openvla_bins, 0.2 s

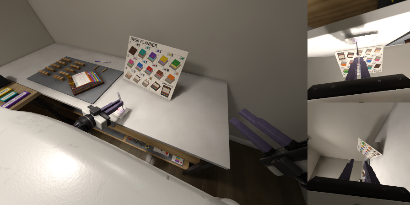R 278 49 344, -52 -66 53, 0 62 78, 40. L -188 2 585, 50 -45 74, -85 -41 32, 11. Base. Head 24 52. Camera 1345, 0 -62 -78

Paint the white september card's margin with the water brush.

128 128 128 128 128 128 80 134 130 125 128 128 128 1 128 128 128 128 128
